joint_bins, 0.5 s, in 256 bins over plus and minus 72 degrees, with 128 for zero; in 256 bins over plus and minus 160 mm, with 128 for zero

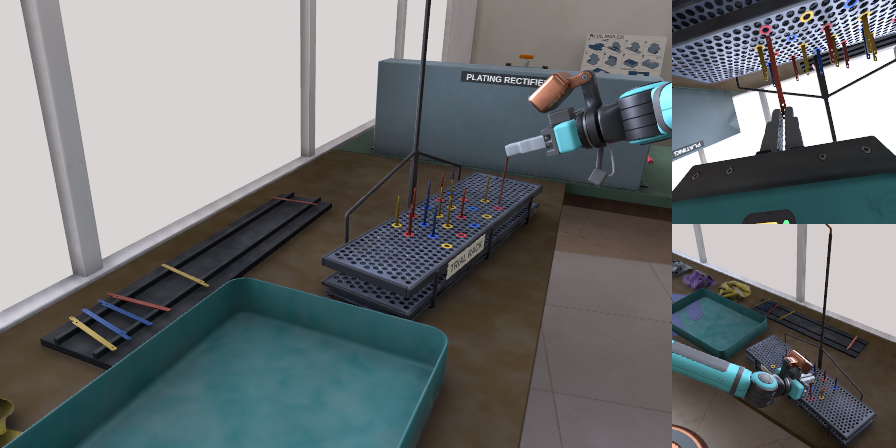R joints 42 -7 117 75 46 -95, 640 -307 186, 90 14 -42, -14 99 2, 5. Base. Camera 189 600 438, 65 -65 -39, -70 -72 2

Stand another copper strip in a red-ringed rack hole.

127 129 130 128 126 125 15 128 128 128
